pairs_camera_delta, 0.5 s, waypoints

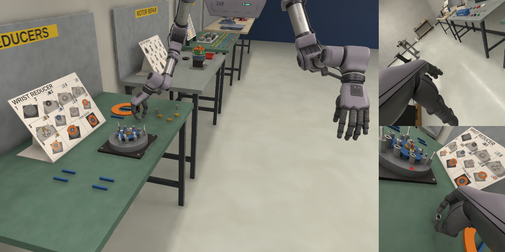R -274 -53 1518, -2 89 46, -87 21 -45, 11, tips 15 28 124, 22 65 125, 5 44 74, -11 40 66, -27 37 59. L 478 2 875, -2 89 46, 25 -44 86, 96, tips 15 12 123, 26 -105 124, 5 -106 125, -16 -106 122, -40 -102 103. Base. Camera 692, 3 -89 -46

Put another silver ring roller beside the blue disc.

R: position x=+0 y=+2 z=+1 grip=-7 thumb thumb_x=+1 thumb_y=+5 thumb_z=+0 index index_x=+0 index_y=-5 index_z=+0 middle middle_x=+0 middle_y=+0 middle_z=+0 ring ring_x=+0 ring_y=+0 ring_z=+0 little little_x=+0 little_y=+0 little_z=+0 | L: position x=+0 y=+0 z=+0 | base forward=+0 left=+0 turn_left=+0.0
